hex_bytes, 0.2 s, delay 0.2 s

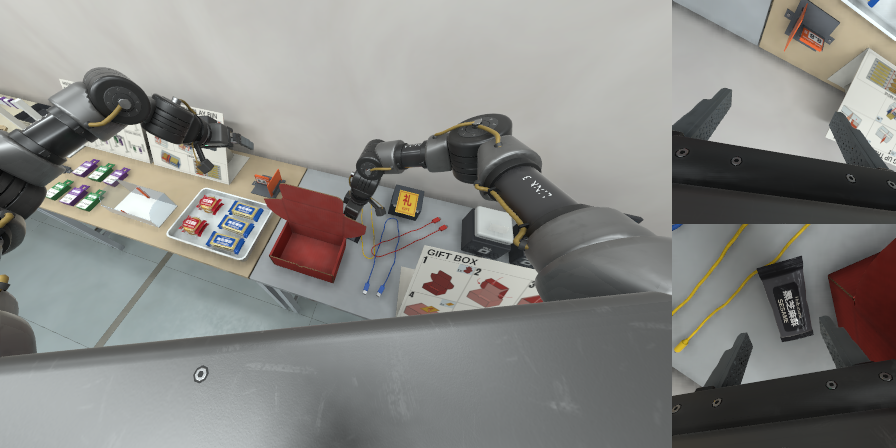R 58 695 452, -14 99 3, -47 -4 -88, 76. L -310 446 540, 15 79 59, -99 12 10, 110. Base. Camera 799, 0 86 52, 100 0 0

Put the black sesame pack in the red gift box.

7F181D96B7F98047F24F2800800800800800800000800800800
